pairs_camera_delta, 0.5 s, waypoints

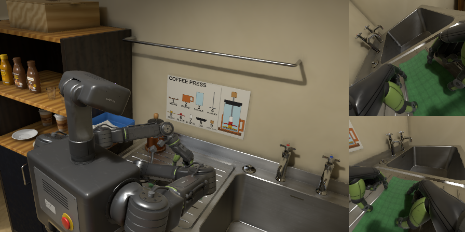R 4 301 1320, 20 44 88, 94 17 -30, 45, tips 15 6 125, 15 87 125, 7 43 75, -10 40 66, -21 39 59. L 42 264 1403, -6 94 35, -94 -17 30, 45, tips 15 -6 124, 15 -88 125, 7 -44 74, -10 -40 66, -21 -39 60. Base. Camera 832, 4 -92 -40

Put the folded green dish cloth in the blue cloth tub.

R: position x=+3 y=+16 z=+3 grip=+1 thumb thumb_x=+0 thumb_y=+0 thumb_z=+0 index index_x=+0 index_y=+1 index_z=+0 middle middle_x=+0 middle_y=+0 middle_z=+0 ring ring_x=+0 ring_y=+0 ring_z=+0 little little_x=+0 little_y=+0 little_z=+0 | L: position x=+3 y=+17 z=+3 grip=+1 thumb thumb_x=+0 thumb_y=+1 thumb_z=+0 index index_x=+0 index_y=-1 index_z=+0 middle middle_x=+0 middle_y=+1 middle_z=-1 ring ring_x=+0 ring_y=+0 ring_z=+0 little little_x=+0 little_y=+0 little_z=+0 | base forward=+0 left=+0 turn_left=+0.0
